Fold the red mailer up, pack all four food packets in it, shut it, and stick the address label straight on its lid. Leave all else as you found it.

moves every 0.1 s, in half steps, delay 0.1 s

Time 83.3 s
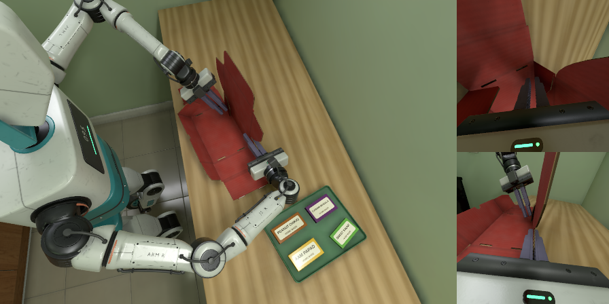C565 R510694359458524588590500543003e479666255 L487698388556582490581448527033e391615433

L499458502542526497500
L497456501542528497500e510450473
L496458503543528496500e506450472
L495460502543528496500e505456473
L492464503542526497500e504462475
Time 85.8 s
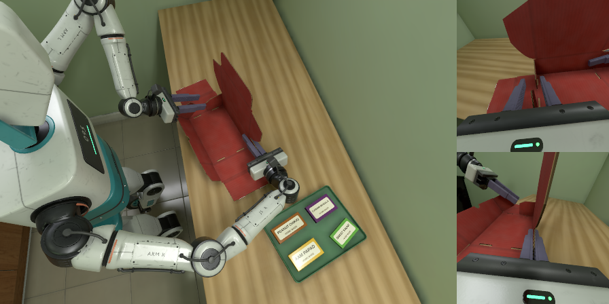C565 R508696359456526586589500546002e479666255 L467692392575548545551500414028e408606414

L506566501
L515540506499502502500
L526510511497504505500e484504521
L531494514496506507500e470496536
L535496514495508509500
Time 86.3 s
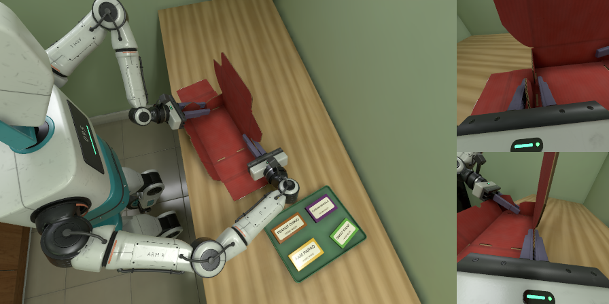C565 R508696358457526586589500545002e479666255 L472700394576550542549500413028e409614417

L534500513495506509500
L530502511497504505500e483502518
L519500508499504502500e488506514
Le494502506
hold
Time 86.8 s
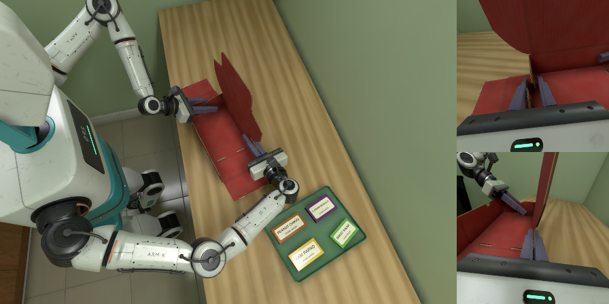C565 R508696359457526586589500545002e479666255 L478700396575555538545500411028e405613421

L500500500500500500472
hold
hold
L502500501
hold
hold
